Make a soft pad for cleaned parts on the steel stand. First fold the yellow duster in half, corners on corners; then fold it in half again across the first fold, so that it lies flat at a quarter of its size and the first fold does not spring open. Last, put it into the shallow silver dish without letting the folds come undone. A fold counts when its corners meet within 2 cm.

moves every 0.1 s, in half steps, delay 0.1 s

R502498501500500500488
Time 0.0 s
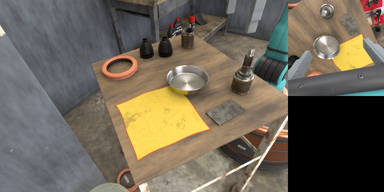C543 R552555367500600500504500400110

R488512513494498508500
R466532534488492521480
R444552554481490530500
R434562566478486538489
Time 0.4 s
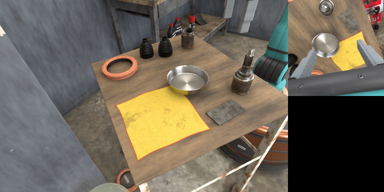C543 R549558369495600497507497400087

R428568567477486540500
R428570567477486543488
R429570565477486543500
R432568564476486544490
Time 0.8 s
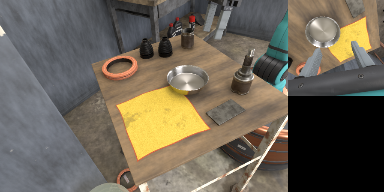C543 R537569379475595483516487402064

R432570564477486543500
R429576565477488540489
R428582567477488540500
R425588567477488540489
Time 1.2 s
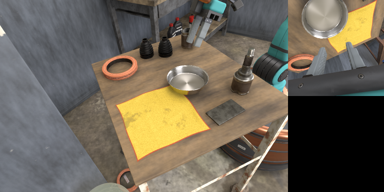C543 R526580389458585468527479406043

R431590566479488539500
R433586563480490538500
R442576557484492533500
R460552543488496523500
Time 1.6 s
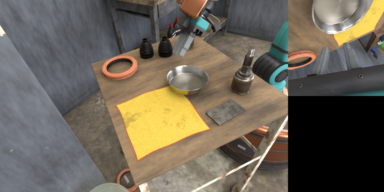C543 R515594398445571455539474412032

R479528527
hold
hold
hold
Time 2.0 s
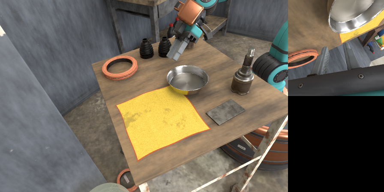C543 R511600403441564452542474413032

hold
R503518495
R506538492
R508554489
R508560489
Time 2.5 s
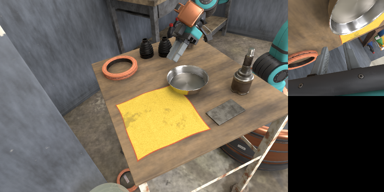C543 R512603402440564452542474413032

R509562487
R508560489
R509544491
hold
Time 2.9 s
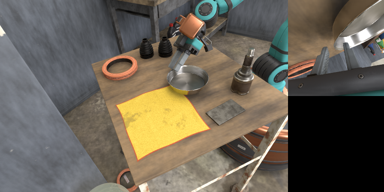C543 R513612400440564452542474413032

hold
hold
hold
hold
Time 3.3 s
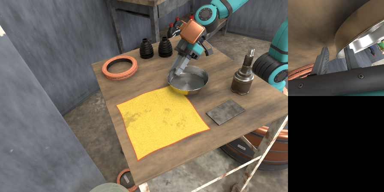C543 R513615400440564452542474413032

hold
hold
R502496501
hold
hold
R503496500
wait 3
R500498500500500500468
hold
hold
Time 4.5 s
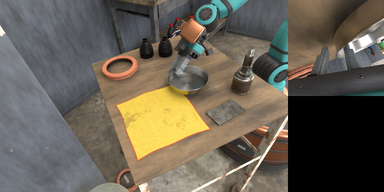C543 R513615399440564452542474413015

R502498501
hold
hold
R507484505
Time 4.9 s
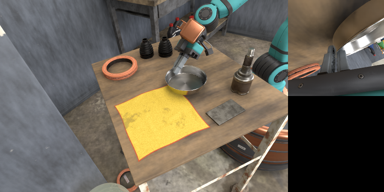C543 R513615399441564452541473413006

R510472510
R524468522
R535476530
R542490535
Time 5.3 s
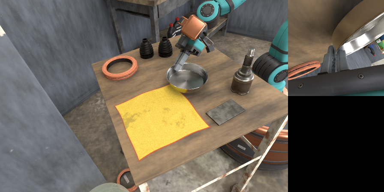C543 R515612401440565452542474413006

R540502533
R530514526
R518524516
R510520507
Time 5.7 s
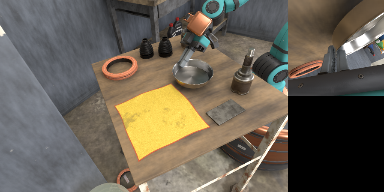C543 R521612406440564452542474413006

hold
hold
hold
hold
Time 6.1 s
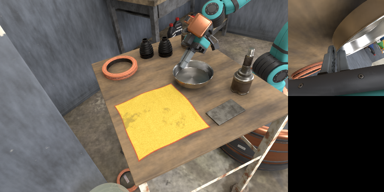C543 R521614407441564452541473413006

R503502500503498502513
R501498498503498502522
R499484502
R492466504502500501500
R481444506
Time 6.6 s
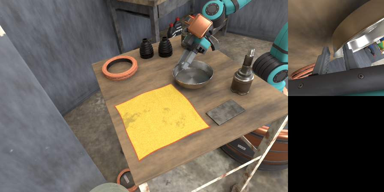C543 R521614407441564452542474413028

R467430501
R443434479506500502500
R419448455511502505500
R403466433514502508500
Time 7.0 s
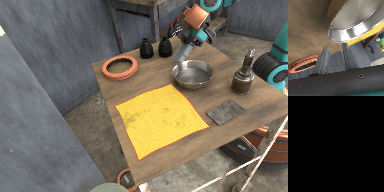C543 R516605407440565453542475413028

R394478422514502508500
R392486418516502509500
R391492415516502509500
R391498415514502508500
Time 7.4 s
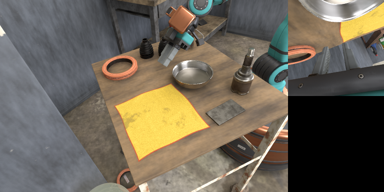C543 R498601394437567460541485410028

R391504415511502508500
R391514415511502508500
R393522416511500508497
R394526417511500508500
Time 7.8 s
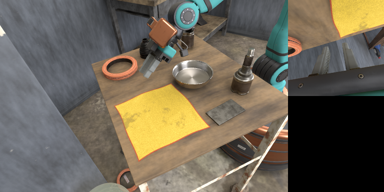C543 R482602383435567465541492409028

R401526422510500507500
R427518443
R459510468
R484500488500500503500
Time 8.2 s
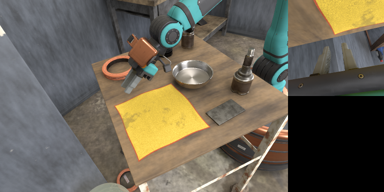C543 R465607370433567469541499409025

hold
hold
R502498501
hold
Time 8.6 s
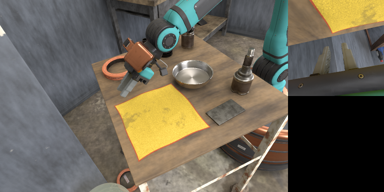C543 R464607369432567469541500409025

hold
hold
hold
R502498504
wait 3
R494518498
R485536494
R483550493
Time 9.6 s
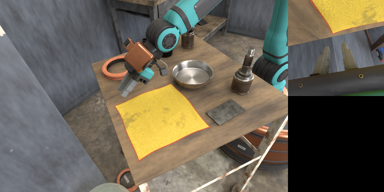C543 R464608369432567469541500409025

R486548495
R494542498
R498536499
R500526500
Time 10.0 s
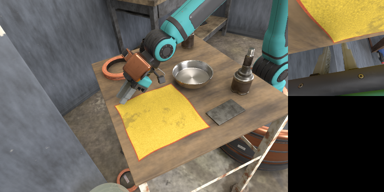C543 R461615368432567469541500409025

hold
hold
hold
hold
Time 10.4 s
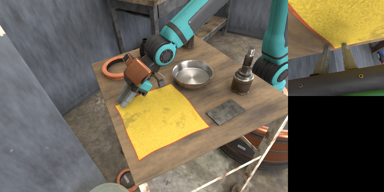C543 R461618368432566469541499409025

R502500501501500498475
hold
hold
hold
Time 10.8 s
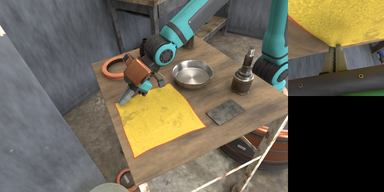C543 R461618368432567469541499409002

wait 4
R507480490506504502500
R515460479511506505500
R524442466523506509500
R536434460532504510500
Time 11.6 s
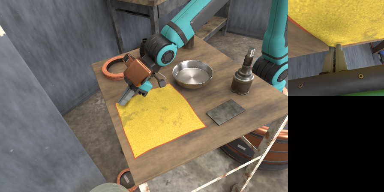C543 R462617366432567472540502408002

R551442456542504510500
R565452453546504511500
R580464449548504512500
R588474445549504510500
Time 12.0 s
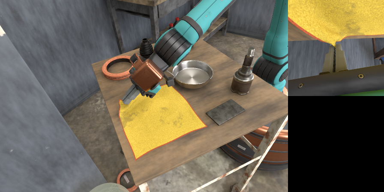C543 R469609359428568487537522410002

R592486440549506508500
R589494433550508506500
R584496427548510505500
R575494423547510504500
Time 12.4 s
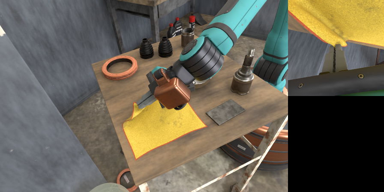C543 R483606350425565507533547418002

R548478419543510501500
R517466414537510500500
R485466411527510497500
R464480413518510496500
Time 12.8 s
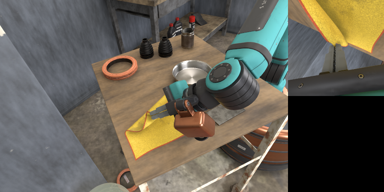C543 R491603335425560528528567431002

R453504422511508495500
R454526433
R464544450503504500500
R477556464501502498500
